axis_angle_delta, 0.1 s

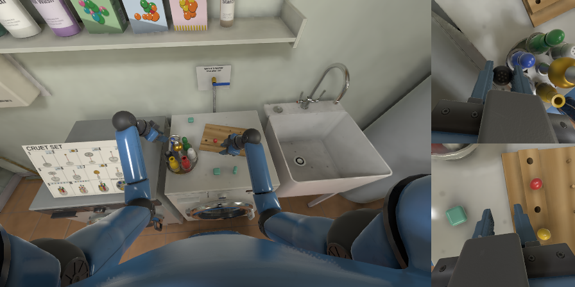R 548 -82 99, 32 45 -83, 94 -25 22, 34. L 588 210 187, 33 -33 -88, -77 -64 -5, 31. Base. Camera 102 -5 813, 56 -5 -83, -8 -100 0

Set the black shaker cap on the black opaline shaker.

right position: 0.0 0.0 0.0; rotation: -0.65 -0.59 0.48 0.2
left position: -4.0 -0.8 -1.2; rotation: -0.29 0.10 -0.95 6.8; gripper: 0.0
base: 0.0 0.0 0.0
